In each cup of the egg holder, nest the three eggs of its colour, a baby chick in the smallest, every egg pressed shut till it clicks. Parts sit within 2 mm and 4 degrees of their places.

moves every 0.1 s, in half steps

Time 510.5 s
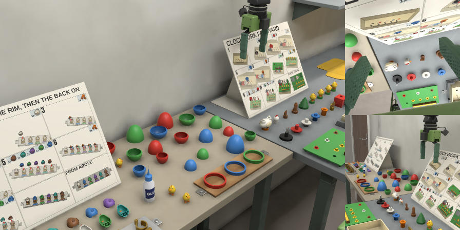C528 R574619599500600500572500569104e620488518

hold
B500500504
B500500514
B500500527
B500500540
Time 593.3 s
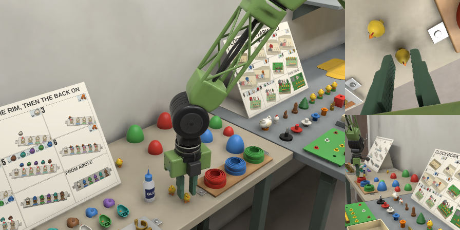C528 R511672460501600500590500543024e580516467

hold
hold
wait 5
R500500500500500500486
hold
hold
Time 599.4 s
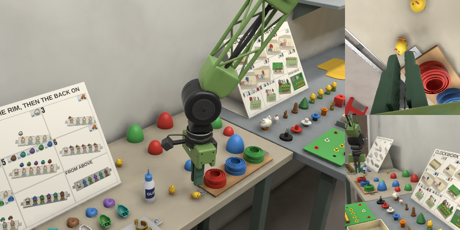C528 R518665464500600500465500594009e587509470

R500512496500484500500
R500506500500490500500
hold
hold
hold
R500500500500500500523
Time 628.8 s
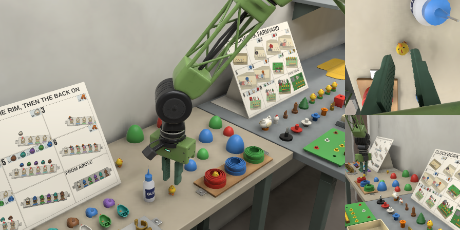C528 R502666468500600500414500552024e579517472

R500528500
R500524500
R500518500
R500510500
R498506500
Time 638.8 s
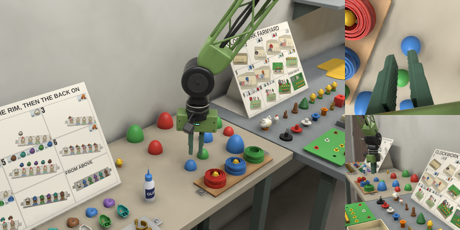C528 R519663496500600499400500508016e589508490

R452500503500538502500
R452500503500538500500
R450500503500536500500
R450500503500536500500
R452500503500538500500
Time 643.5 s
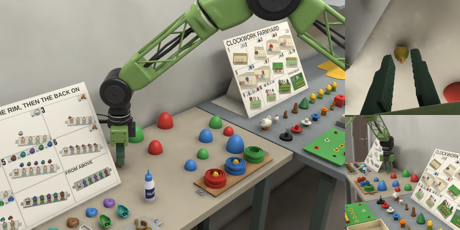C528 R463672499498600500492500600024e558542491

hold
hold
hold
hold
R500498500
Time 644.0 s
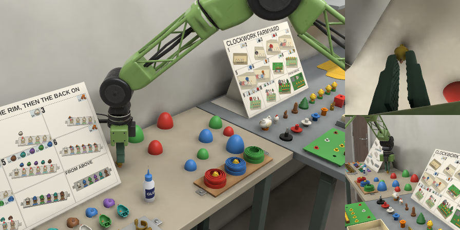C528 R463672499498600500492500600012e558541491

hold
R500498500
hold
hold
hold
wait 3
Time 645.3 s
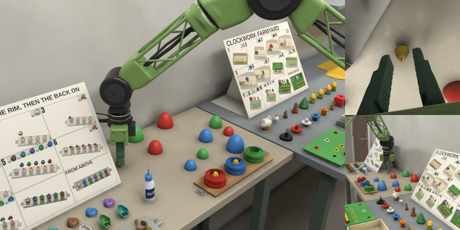C528 R463672499498600500492500600029e558541491

R496506500499500508500
R496508500499500512500
R494512500499500514500
R496510500499500510500
R498508500
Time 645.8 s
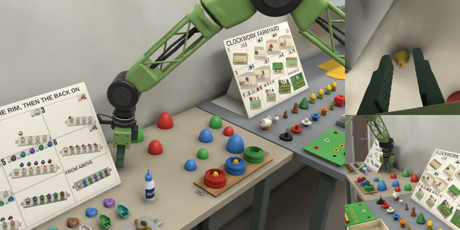C528 R462674499488599499492500600029e560540492

R500504500500500502500
hold
hold
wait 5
R500500500500500500488
hold
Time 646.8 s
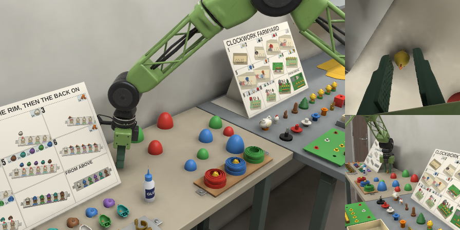C528 R462675500488599499492500600029e560539492

hold
hold
R500498500500500500497
R500492500
R500482500500502500496
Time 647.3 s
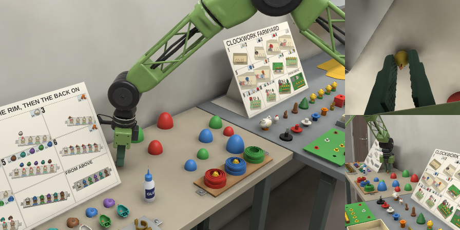C528 R462674500488599499492500600018e560539492

R502472500500506500509
R514462501500514500500
R532452502500522500500
R554456501500526500500
R576474501500530500500
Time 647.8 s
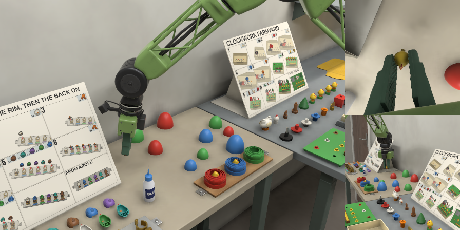C528 R467664500487599500505500600018e567529491

R586498503500532498500
R586518505500532498500
R568536504500530498500
R542544501500524498500
R520542501500518498500
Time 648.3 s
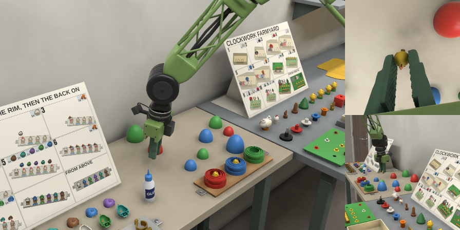C528 R488669501488599504535500594018e574522491

R508532499500512500500
R502516500
hold
hold
hold
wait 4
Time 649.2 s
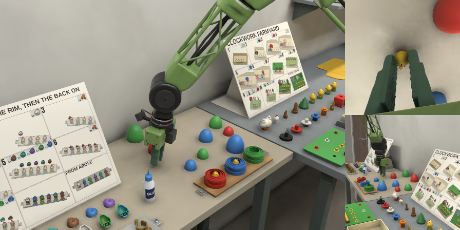C528 R489674501489599505540500592018e572524491

R500504500
R500506500
hold
R500502500
R500502500
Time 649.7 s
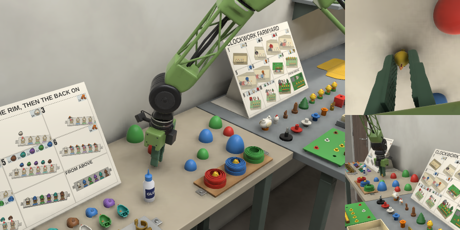C528 R489675501489599505540500592018e572524491

hold
hold
R500502500500500500515
R500500500500500500508
hold
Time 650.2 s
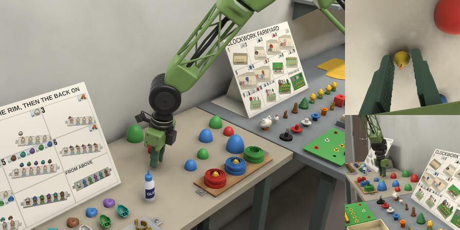C528 R489675501489599505540500592026e572524491

hold
hold
R500498500500504498500
R500494500500510498500
R500494500498520496500
R500492500496526492500
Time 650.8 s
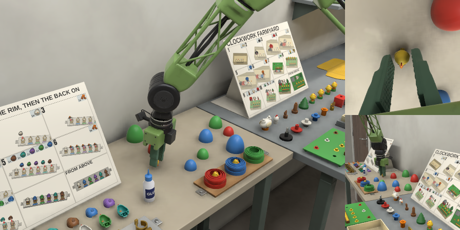C528 R489674500491599505547500588026e572524491

R500494502496528492500
R500494500496530492500
R498496500494530492500
R498498500494528494500
R500498500496520496500
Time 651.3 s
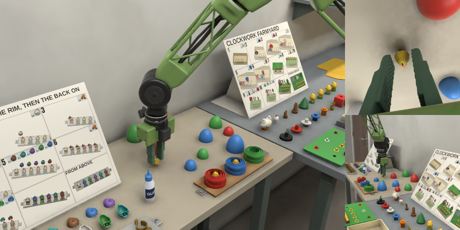C528 R489673501498600502568500574026e570526492

R500498498498510498500
R500502500500504498500
R500500500
hold
hold
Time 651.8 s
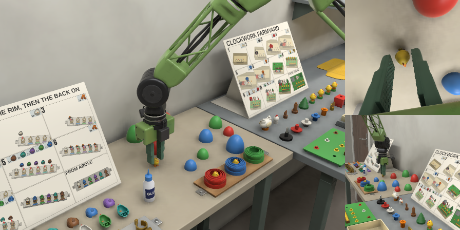C528 R489672501500600501573500568026e570527492

hold
hold
hold
R500500500500500500484
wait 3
R500500500
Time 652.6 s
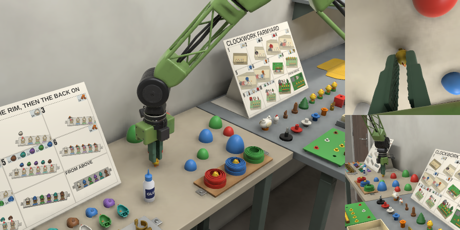C528 R489672501500600501573500568012e570527492

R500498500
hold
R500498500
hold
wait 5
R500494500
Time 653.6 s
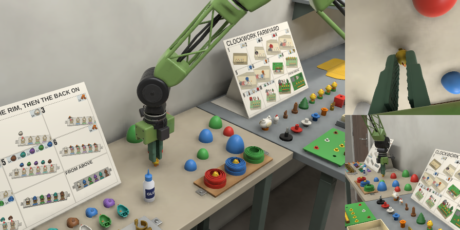C528 R489672501500600501573500568012e570526492

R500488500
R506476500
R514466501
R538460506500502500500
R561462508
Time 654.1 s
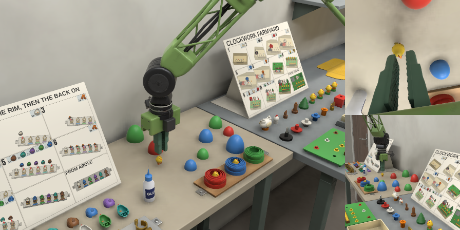C528 R493665501500600501573499568013e575520492

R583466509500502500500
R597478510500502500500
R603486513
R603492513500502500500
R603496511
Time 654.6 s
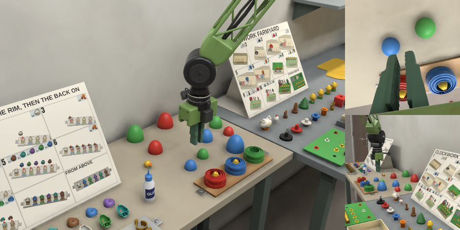C528 R522659505499600501575500567010e592506494

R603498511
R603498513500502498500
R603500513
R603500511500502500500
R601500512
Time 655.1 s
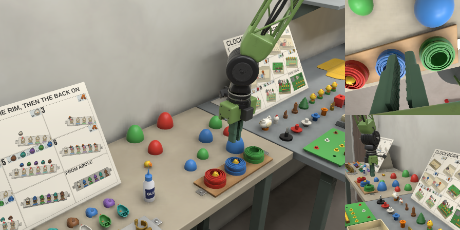C528 R548659507499600501575501566010e606496496

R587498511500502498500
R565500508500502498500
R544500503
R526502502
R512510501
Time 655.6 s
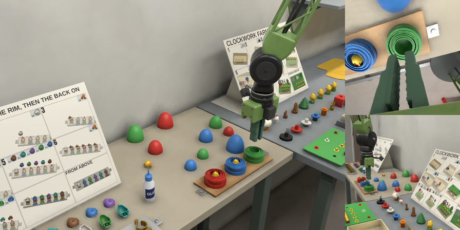C528 R564659509499600501576500565010e614491498

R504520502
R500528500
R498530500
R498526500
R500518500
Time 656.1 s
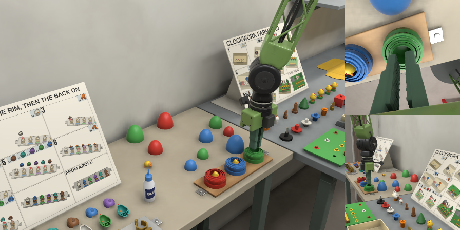C528 R565666509499600501576500565010e608495500

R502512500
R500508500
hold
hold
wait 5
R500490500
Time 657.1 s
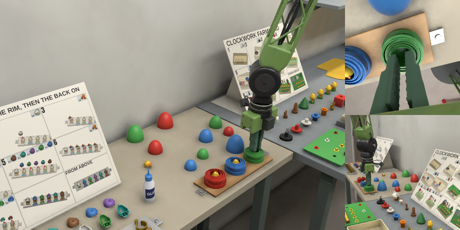C528 R565667509499600501576500565010e606496500

R496482500
R482478497500498500500
R462480494500496500500
R437484492500494500500
R417490491500492500500
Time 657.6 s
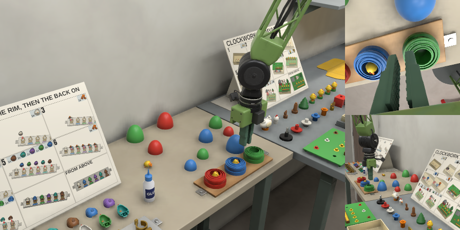C528 R556662508499600501574500567010e607495498

R403498488500492500500
R397498487500492500500
R393498487500490500500
R393500487500490500500
R393500487500490502500
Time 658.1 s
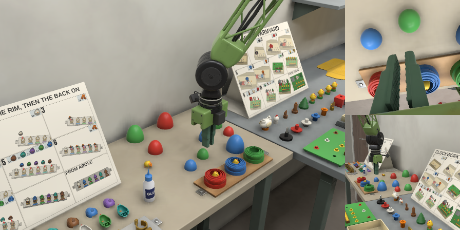C528 R525661504500600501568499574010e594504495

R393502489500490502500
R393504487500490500500
R393506487500490500500
R395510487500490502500
R399514488498490502500
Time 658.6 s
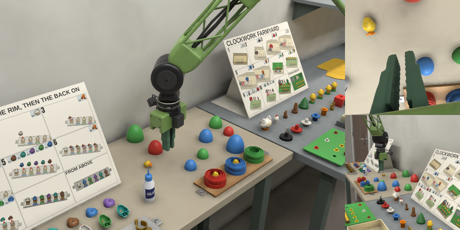C528 R496663501500600500560499580010e579517492

R415522489498492502500
R435524492500494502500
R462522494
R484520499500498500500
R496510500
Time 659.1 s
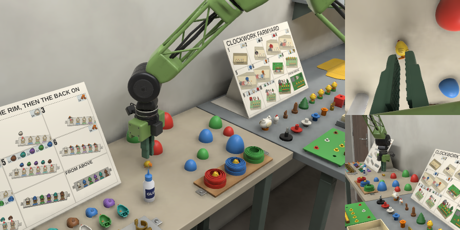C528 R483668500501600500557500582010e569528491

hold
hold
hold
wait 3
R500500500500500500520
hold
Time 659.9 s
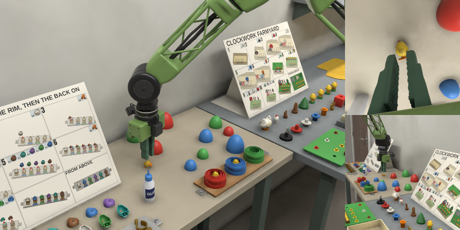C528 R483668499500600500557500582019e569528491

hold
hold
R500508500
R500522500
R500530500
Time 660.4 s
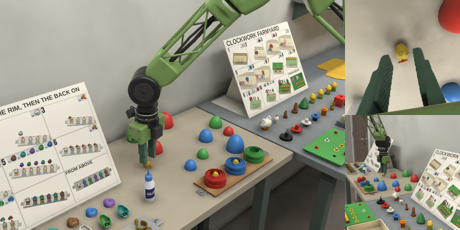C528 R483672499500600500557500582030e568529491

R500528500
R500520500
R500514500
R500508500
hold
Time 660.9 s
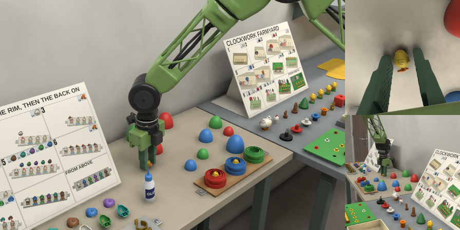C528 R483676499500600500557500582030e565532492

hold
hold
R500500500500500502487
hold
R500500500500500500500
hold
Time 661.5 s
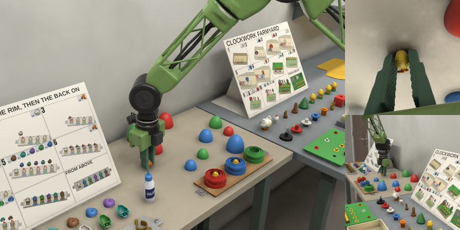C528 R483676499500600500557500582019e566532492

R500498500
R500492500
R500484500
R502474498
R511464491500502500500
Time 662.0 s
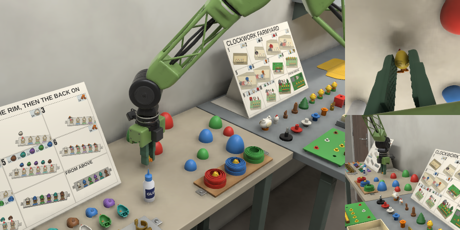C528 R484672499500600500557500582019e567530491

R527456478
R546462465500502500500
R561478454500504500500
R567498450500504498500
R567514450500504498500
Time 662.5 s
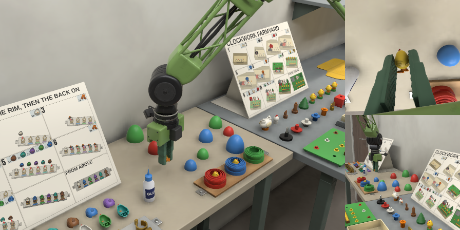C528 R497665489500600500559500581019e577519485

R555530458
R536538472500502500500
R519538487
R508528496
R502514498
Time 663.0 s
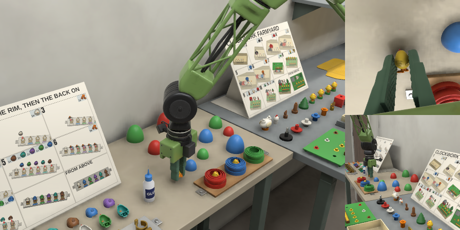C528 R506674483500600500561500580019e576519481

hold
hold
R500500500500502500500
hold
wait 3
R500502500
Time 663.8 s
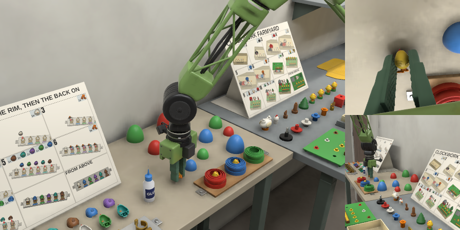C528 R506675482500600500561500579019e576519481

R500504500
R500506500
R500504500
R500502500
R500502500
